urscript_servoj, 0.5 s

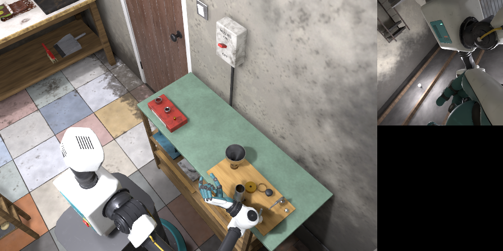R joints -12 67 101 -2 93 -23, 333 -280 341, 47 76 44, -87 50 7, 15, tips 15 25 124, 15 68 125, 6 43 74, -10 40 67, -21 39 59. Torso joints 336. Base. Camera -98 -664 1496, 41 43 -81, 65 -75 -7
servoj([-0.2100, 1.1695, 1.7609, -0.0382, 1.6198, -0.3976])
rq_move(215)
set_thumb([0.015, 0.025, 0.124])
set_index([0.015, 0.068, 0.125])
set_middle([0.006, 0.043, 0.074])
set_ring([-0.010, 0.040, 0.067])
set_little([-0.021, 0.039, 0.059])
set_torso([0.336])
set_base([0.000, 0.000, 0.0000])

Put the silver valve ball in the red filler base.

servoj([-0.2404, 1.1448, 1.7861, 0.0677, 1.5336, -0.2977])
rq_move(214)
set_index([0.016, 0.068, 0.125])
set_base([0.000, 0.000, -0.0002])
